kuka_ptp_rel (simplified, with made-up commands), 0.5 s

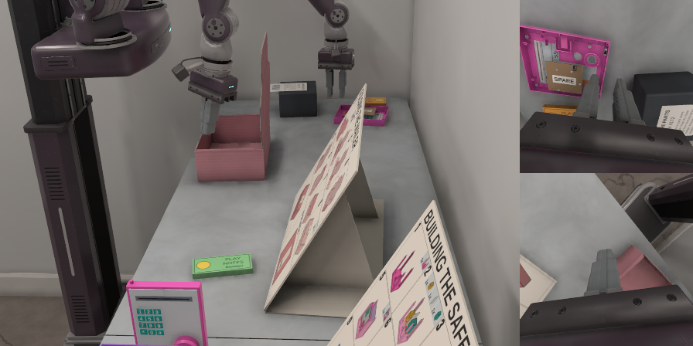R joints 21 19 40 112 -12 20 -64, 284 -289 172, -20 0 -98, -79 59 16, 0. L joints 2 80 -5 64 1 41 73, 583 209 79, -1 -1 -100, -97 24 1, 23. Torso joints 809. Base. Camera 490 -1598 666, -7 91 -42, 100 5 -5

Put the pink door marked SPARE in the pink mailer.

R: PTP_REL {A1 -0.09, A2 0.02, A3 -0.04, A4 -0.05, A5 0.03, A6 0.09, A7 0.06}
R: GRIP(0.5)
L: PTP_REL {A1 0.25, A2 1.18, A3 -0.28, A4 -1.63, A5 -0.09, A6 0.72, A7 0.59}
